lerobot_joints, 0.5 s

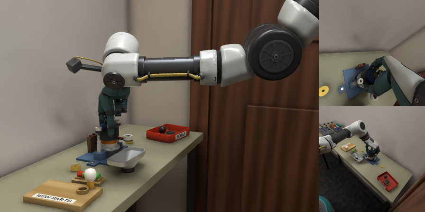R joints 29 14 58 -23 -73 70, 535 -453 75, 0 0 -100, 32 -95 0, 46, tips 16 16 124, 24 77 125, 7 77 125, -10 42 56, -22 42 51. Torso joints 452. Base. Camera 412 359 284, -1 -98 -18, -100 1 0
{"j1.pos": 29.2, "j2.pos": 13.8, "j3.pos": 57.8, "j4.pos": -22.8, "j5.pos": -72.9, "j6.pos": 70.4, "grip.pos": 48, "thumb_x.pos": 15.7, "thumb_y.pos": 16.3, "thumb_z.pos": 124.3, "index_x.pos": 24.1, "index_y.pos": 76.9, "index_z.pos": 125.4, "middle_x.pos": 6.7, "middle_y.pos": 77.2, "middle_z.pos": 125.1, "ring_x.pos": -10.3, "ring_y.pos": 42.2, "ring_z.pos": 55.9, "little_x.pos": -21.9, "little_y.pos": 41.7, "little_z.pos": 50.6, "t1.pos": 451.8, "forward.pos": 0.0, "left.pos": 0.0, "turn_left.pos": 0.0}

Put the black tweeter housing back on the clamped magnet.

{"j1.pos": 29.3, "j2.pos": 13.7, "j3.pos": 57.1, "j4.pos": -22.9, "j5.pos": -72.4, "j6.pos": 70.7, "grip.pos": 32, "thumb_x.pos": 17.8, "thumb_y.pos": 44.0, "thumb_z.pos": 117.4, "index_x.pos": 22.7, "index_y.pos": 61.9, "index_z.pos": 122.3, "middle_x.pos": 6.3, "middle_y.pos": 62.9, "middle_z.pos": 121.2, "ring_x.pos": -10.1, "ring_y.pos": 42.1, "ring_z.pos": 56.0, "little_x.pos": -21.4, "little_y.pos": 41.3, "little_z.pos": 50.7, "t1.pos": 451.8, "forward.pos": -0.1, "left.pos": 0.1, "turn_left.pos": 0.0}
